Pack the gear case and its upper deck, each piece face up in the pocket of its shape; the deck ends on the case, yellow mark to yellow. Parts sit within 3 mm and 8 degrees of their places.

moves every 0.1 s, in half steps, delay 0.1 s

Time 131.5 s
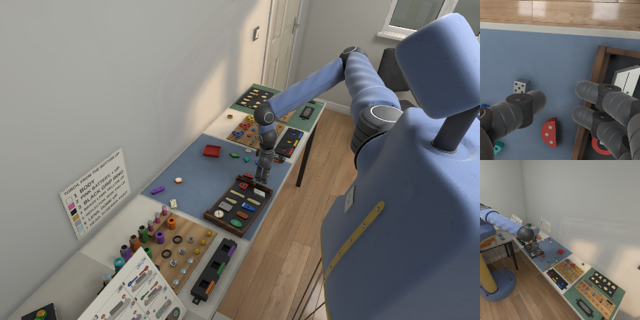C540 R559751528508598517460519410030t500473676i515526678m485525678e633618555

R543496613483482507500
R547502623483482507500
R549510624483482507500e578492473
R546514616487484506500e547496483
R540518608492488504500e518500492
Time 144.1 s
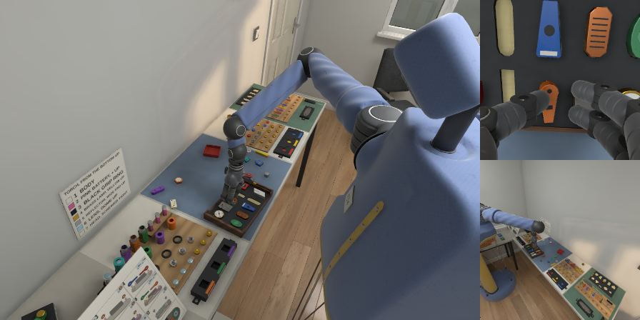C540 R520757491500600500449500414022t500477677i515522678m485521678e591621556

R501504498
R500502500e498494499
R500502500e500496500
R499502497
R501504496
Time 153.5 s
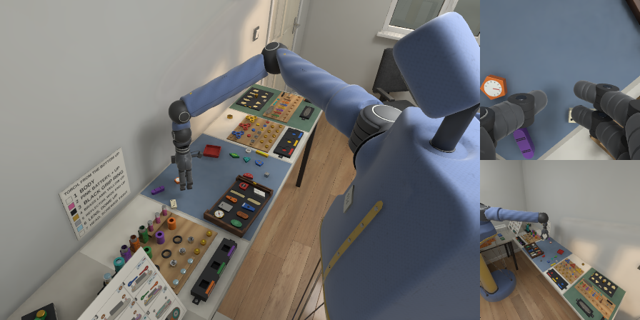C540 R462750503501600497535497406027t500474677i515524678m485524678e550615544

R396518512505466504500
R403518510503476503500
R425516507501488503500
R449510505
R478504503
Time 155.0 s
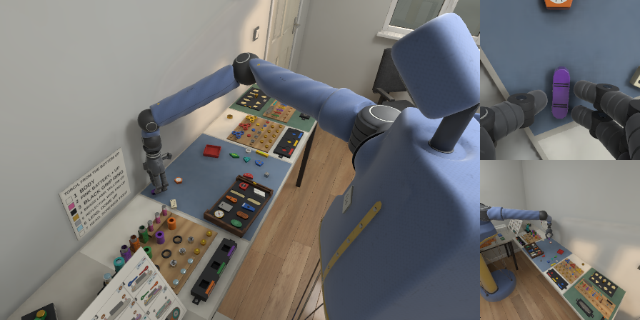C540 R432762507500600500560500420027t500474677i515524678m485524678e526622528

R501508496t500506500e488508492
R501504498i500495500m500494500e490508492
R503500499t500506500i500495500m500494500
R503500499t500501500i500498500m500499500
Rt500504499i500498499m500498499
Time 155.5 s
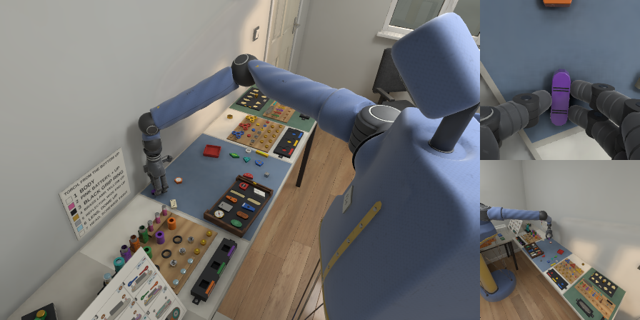C540 R433765507500600500560500420017t500480677i515519679m485519679e525622528

Rt500506497i500496498m500496498
hold
Rt500506498i500495499m500495499
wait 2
R511484498
R525472496
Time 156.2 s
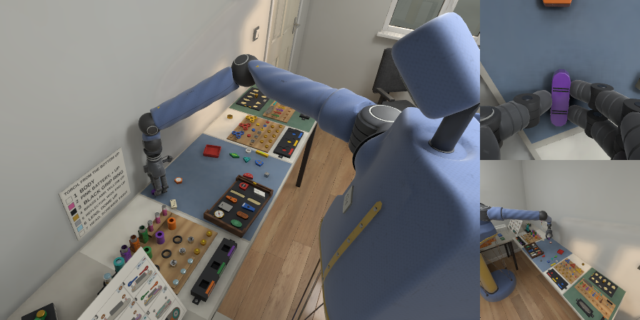C540 R433765507500600500560500420016t500480677i515519678m485519679e525622528

R557466495500506500500
R588470491500514500500
R608472490500524500500e581488552
R613474487498532499500
R610476488498536499500
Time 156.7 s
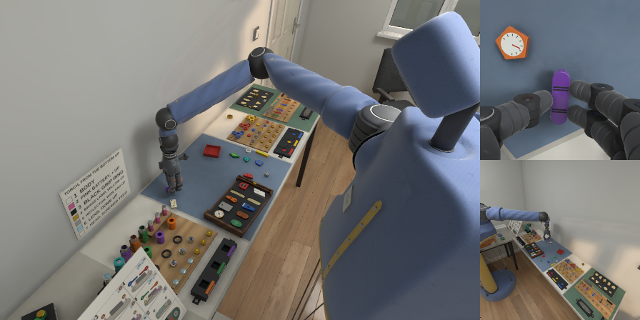C540 R453757505499600500549501413016t500480677i515519678m485519679e540618538

R610480488499540497500
R608482490499544497500e580500537
R608484490499546497500e582498533
R608486490499546497500e583504530
R608486490498546499500e584502526
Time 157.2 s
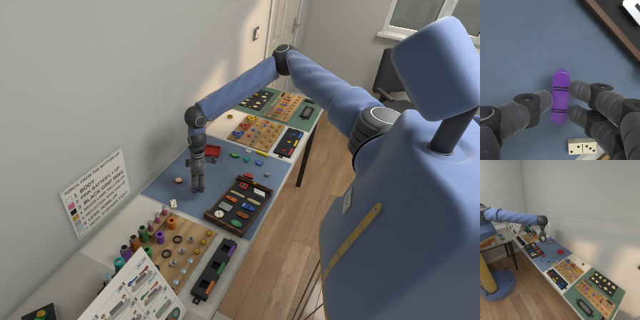C540 R484752503499600500508500400016t500480677i515519678m485519679e569618551

R610496488498546499500e585502524
R608496490498544499500
R608498490499542497500
R612502489499542497500
R615504488501538498500
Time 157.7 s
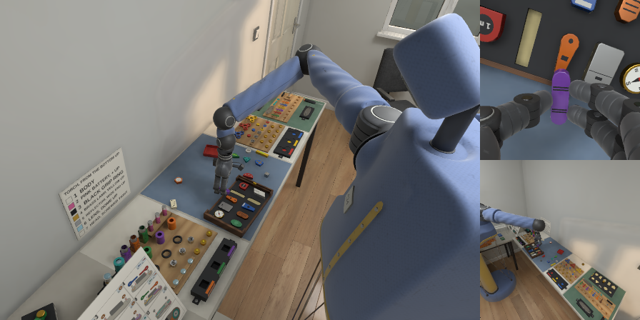C540 R511752500499600500471500404016t500480677i515519678m485519679e588618555

R615506488500532500500
R610508490498522499500
R601508491499512497500
R577506491
R551504493500502500500
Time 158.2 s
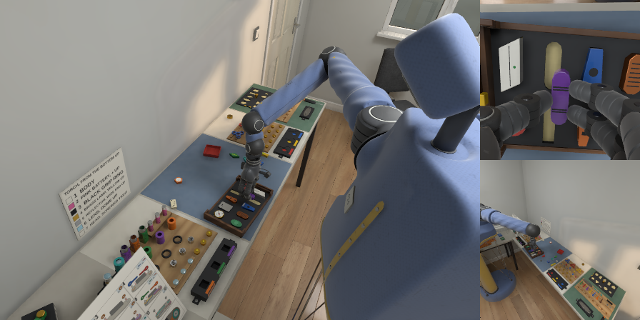C540 R539754497500600500451500413016t500480677i515519678m485519679e613620557

R525500496
R510498497
hold
hold
R503508499
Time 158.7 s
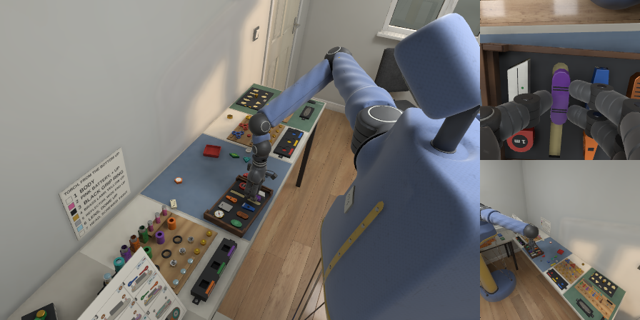C540 R544755497500600500450500413016t500480677i515519678m485519679e619619557

R505516498
R505518498
R503516499
R503512499
R501508496
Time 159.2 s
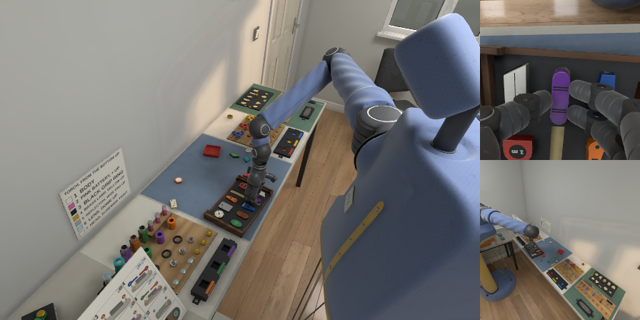C540 R545760497500600500450500413016t500480677i515519678m485519679e617620557

R501506496
R501508498t500504499i500497499
Rt500501500i500499500m500499500
Rt500499500i500501500m500501500
Rt500498500i500502500m500502500
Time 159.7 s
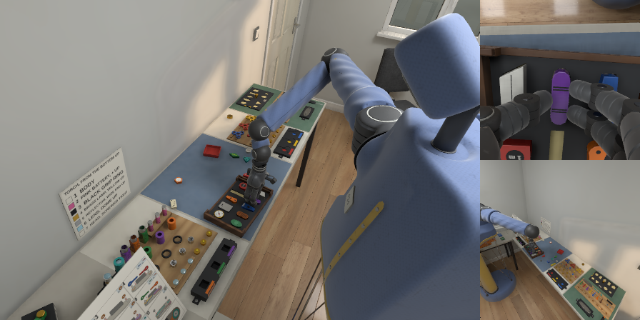C540 R545761497500600500450500413016t500480677i515519679m485519679e616621557

Rt500496500i500504500m500504500
Rt500495500i500505500m500505500
Rt500494500i500506500m500506500
Rt500494500
Ri500504500m500504500
Ri500503500m500503500
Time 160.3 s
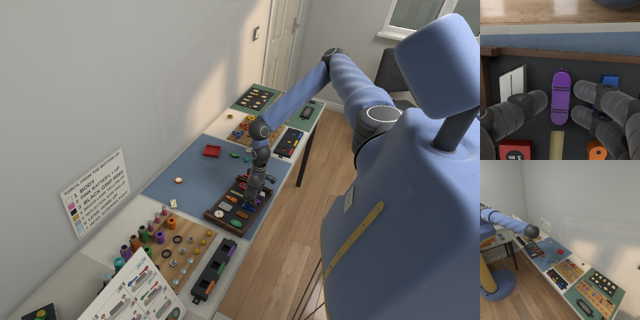C540 R545762497500600500450500413029t500473676i515525678m485525678e616621557

hold
Rt500501500i500499500m500499500
Rt500504499i500496499m500496499
Rm500495499
Rt500504499
Rt500499501i500501501m500501501
Rt500497502
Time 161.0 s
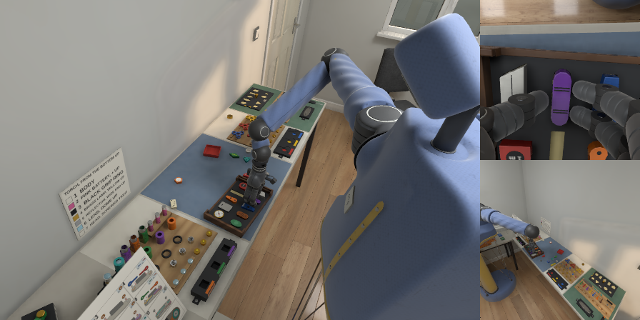C540 R545762497500600500450500413023t500477675i515522677m485522677e616621557

R501498496
R503500497t500497501m500502500
Rt500497501
Rm500501500
Rt500497501
hold
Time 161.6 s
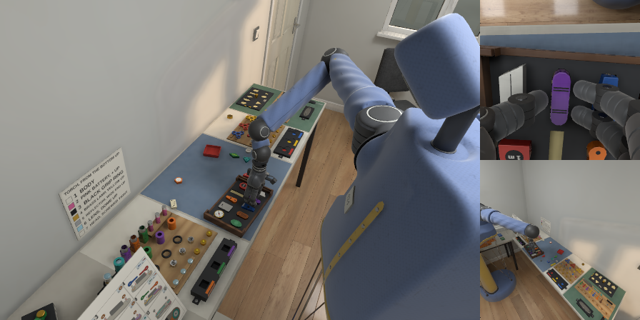C540 R545762497500600500450500413026t500475676i515524678m485524678e616621557

Rt500496501i500501500
R503498499
R503486499
R501470496
R501452496t500501500
R501444496
R501450498t500502499
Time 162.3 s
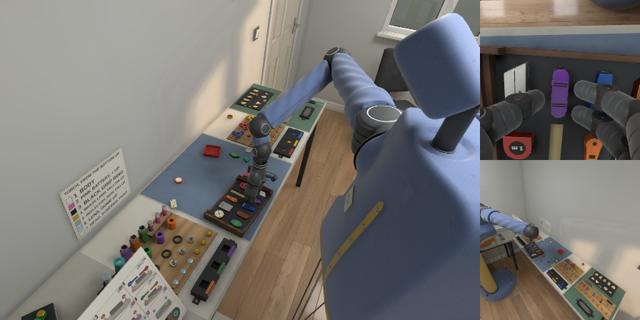C540 R545755497499600500450500413030t500472677i515525678m485524678e621619557

R501464496
R501482498
hold
hold
hold
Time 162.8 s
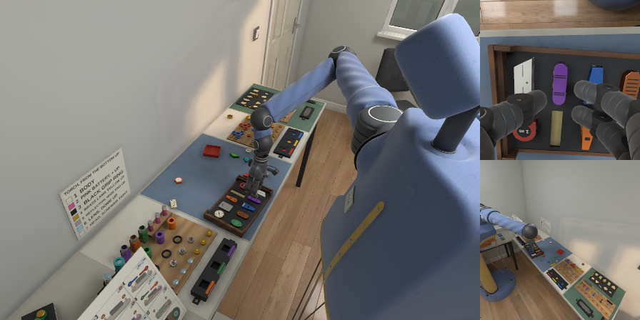C540 R545749497500600500450500413028t500474676i515525678m485524678e622618557

hold
B500498500
B499495500
B498492500
B497489500
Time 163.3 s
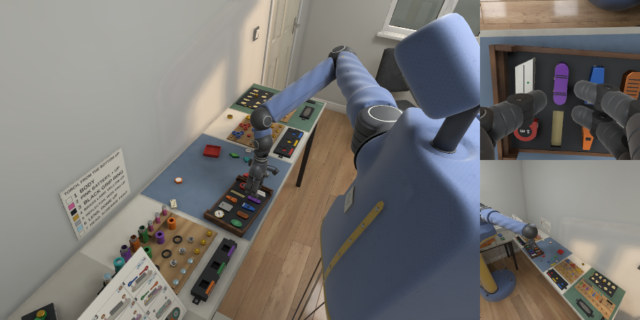C540 R545749497500600500450500413028t500474676i515525678m485524678e622618558

B497486500
B496483500
B495480500
B495478500
B495475500
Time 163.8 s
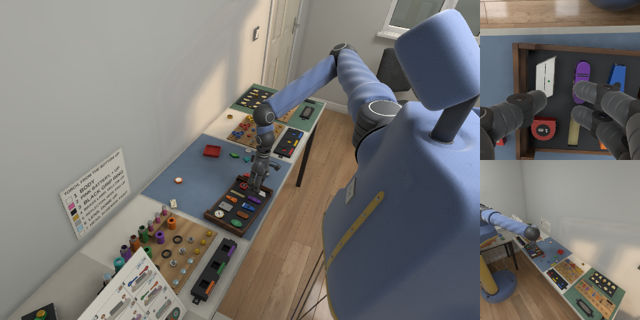C540 R548749505500600500450500413028t500474676i515525678m485524678e626618565

B494472500
B493469501
B492467501
B492465500
B492463500
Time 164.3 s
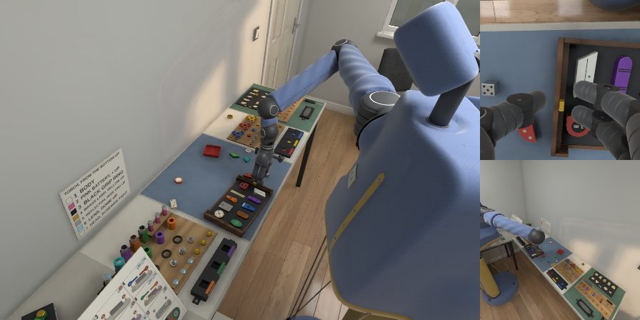C540 R553749520500600500450500413028t500474676i515525678m485524678e631618580

B491462500
B490460500
B490458500
B491457501
B491456501
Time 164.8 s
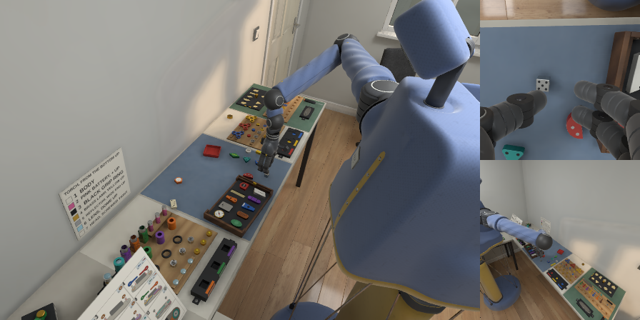C540 R562749542500600500450500413028t500474676i515525678m485524678e640618605

B490455500
B489455500
B489455501
B490454501
B490454500
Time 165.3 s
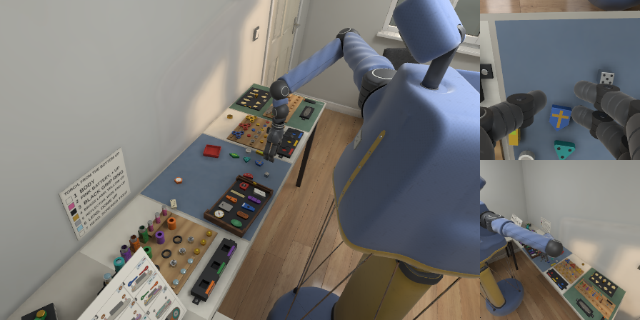C540 R570749563500600500451500413028t500474676i515525678m485524678e647618623

B490454500
B490455500
B490456500
B490457501
B490458501
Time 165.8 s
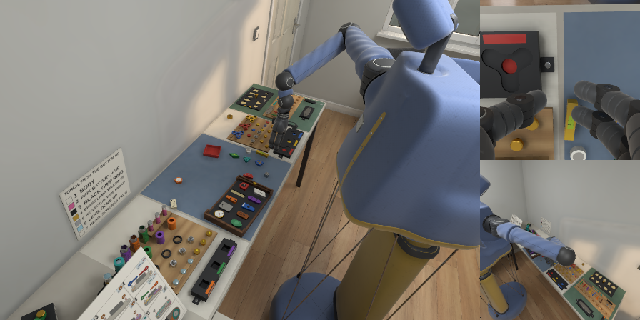C540 R578749587500600500451500413028t500474676i515525678m485524678e655618647

B490459500
B491461500
B492463500
B492464500
B492466501
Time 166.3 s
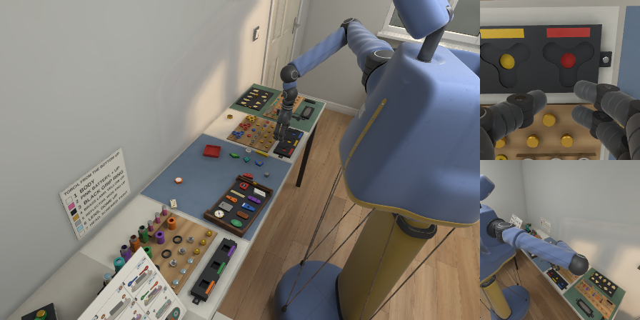C540 R586749607500600500451500413028t500474676i515525678m485524678e663618667

B493469501
B494471500
B494474500
B494477500
B495479500
